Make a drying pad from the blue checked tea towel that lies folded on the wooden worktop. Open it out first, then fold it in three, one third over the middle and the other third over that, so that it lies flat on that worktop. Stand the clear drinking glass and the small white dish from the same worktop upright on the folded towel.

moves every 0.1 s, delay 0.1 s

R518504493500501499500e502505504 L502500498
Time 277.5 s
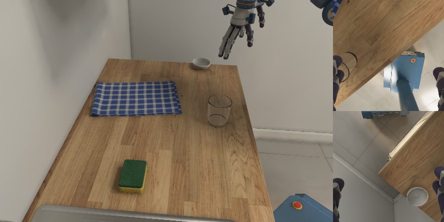C536 R586603537506600497423502436126t500425646i512574647m488574647e655570504 L563603490500600500576500565126t500575645i512426647m488426647e617519427

R521504494e498517511
R519506496
hold
hold
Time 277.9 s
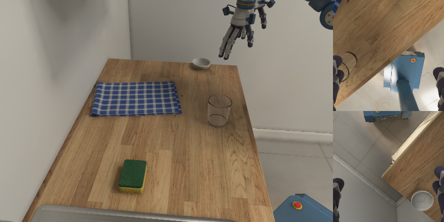C536 R590606538510599494422505437126t500425646i512574647m488574647e655574506 L564603490500600500576500565126t500575645i512426647m488426647e617519427

hold
hold
R510490496
R517489513503500506500
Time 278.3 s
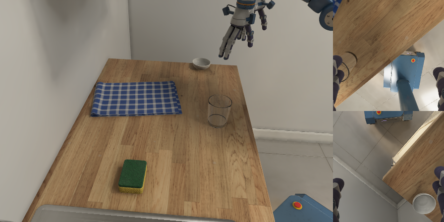C536 R590605538510599495422505437126t500425646i512574647m488574647e655575506 L564603490500600500576500565126t500575645i512426647m488426647e617519427

R526489530
R529485538503500508500e516482522
R538490536502501504500
R541502532500501502500
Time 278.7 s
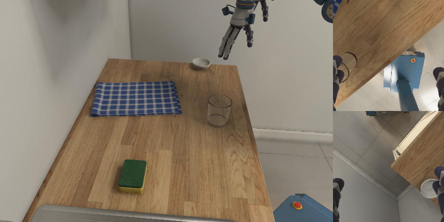C536 R595600553504600497422501438126t500425646i512574647m488574647e659570511 L564603490500600500576500565126t500575645i512426647m488426647e617519427

R541501531500501502500
R543501530500501502500
R544502529500501502500
R541492529502500505500
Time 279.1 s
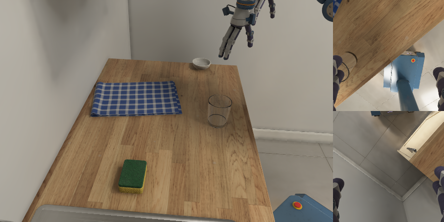C536 R608602569504600493421499439126t500425646i512574647m488574647e665573521 L564603490500600500576500565126t500575645i512426647m488426647e617519427

R544495524501500504500
R547505521500500502500
R546506520500500502500
R546507520499500502500
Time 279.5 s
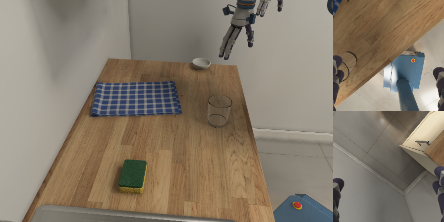C536 R621599585498600494421495439126t500425646i512574647m488574647e673571529 L564603489500600500576500565126t500575645i512426647m488426647e617519427

R543503517500500503500
R532506502e513498507
R520505490
hold
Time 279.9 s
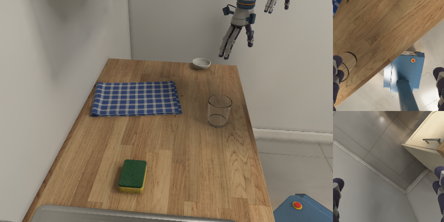C536 R632599595495600493421492439126t500425646i512574647m488574647e681569534 L564603490500600500576500565126t500575645i512426647m488426647e617519427

hold
L499501495499504499500t500495500i500506500m500506500
L498502490498509498500t500490501i500504501m500504501
L496503486497513497500t500485504i500511503m500511503
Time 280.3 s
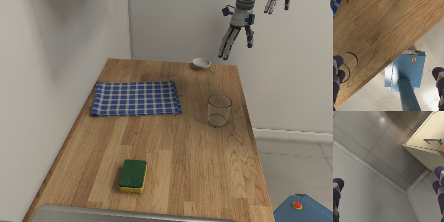C536 R632600595496600493421493439126t500425646i512574647m488574647e680571535 L563603489501600499579500562125t500572646i512429647m488429647e616519426

L494504484497515496500t500497500i500504500m500504500
L493505483497516496500t500500499i500502499m500502499
R509503487 L492506481497518497500i500500498m500500498
L493506481499519498500t500500499i500502499m500502499
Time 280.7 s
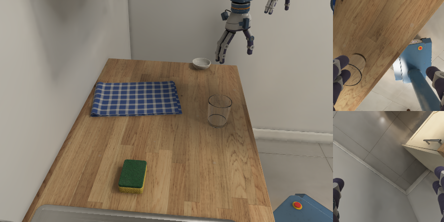C536 R632599595496600493421493439126t500425646i512574647m488574647e680572535 L560606483506600494590497543113t500565647i512435647m488435647e611520424

L494505480500518498500t500494501i500505501m500505501
L493505480501518499500t500478502i500517502m500517502
L493505481501518499500t500495501i500504501m500504501
L493505481501518499500t500489501i500509501m500509501
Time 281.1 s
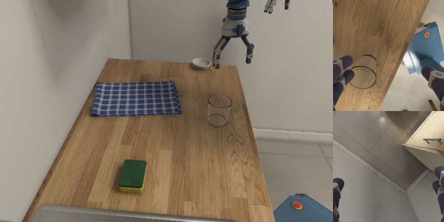C536 R631599595496600494421493439126t500425646i512574647m488574647e681569534 L557609475507600493598495517092t500553648i512445648m488445648e606521419

L493505481500518499500t500512497i500491498m500491498
L493506480499519500500i500492498m500492498
L493506481498519501500
L494505481498518503500t500504499
